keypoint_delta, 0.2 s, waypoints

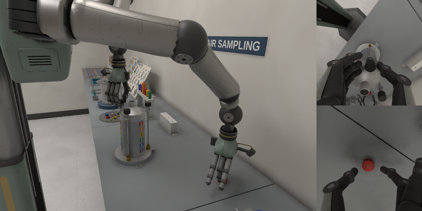R 253 483 655, 1 100 0, -55 0 -84, 53, tips 0 -37 145, 23 102 129, 0 34 146, -23 99 132. L -166 275 876, -1 100 0, 53 1 85, 34, tips 0 27 145, 23 -25 147, 0 -25 147, -23 -25 147. Base. Camera 527, 1 32 95, 100 -2 0

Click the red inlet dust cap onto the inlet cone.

R500500500503500504498500497t500500500i500500499m500500500r500504497 L501500499475500505523501498t500498500i500501500m500502500r500502500 B500500500
